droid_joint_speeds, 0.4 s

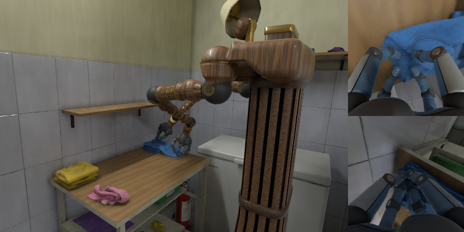R joints 41 97 -136 89 41 -17 -54, 859 -303 67, 59 18 -79, -72 55 -42, 1, tips 0 -10 182, 11 -1 183, -4 11 184, -11 -2 184. L joints -9 86 -121 91 60 -63 -28, 584 -238 26, 37 -5 -93, 75 61 26, 41, tips 0 31 179, 30 0 178, 0 -30 179, -31 0 179. Torso joints 380. Base. Camera -273 1060 592, 57 -81 -17, -81 -58 3

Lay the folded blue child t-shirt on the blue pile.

[0.00, 0.00, 0.00, 0.00, 0.00, 0.00, 0.00, 1.00, 0.000, 0.000, 0.000, 0.000, 0.000, 0.000, 0.000, 0.000, 0.000, 0.000, 0.000, 0.000, 0.00, -0.01, 0.00, 0.00, -0.01, 0.00, 0.01, 0.79, 0.000, 0.000, 0.000, 0.000, 0.000, 0.000, 0.000, 0.000, 0.000, 0.000, 0.000, 0.000, 0.000, 0.000, 0.000, 0.000]
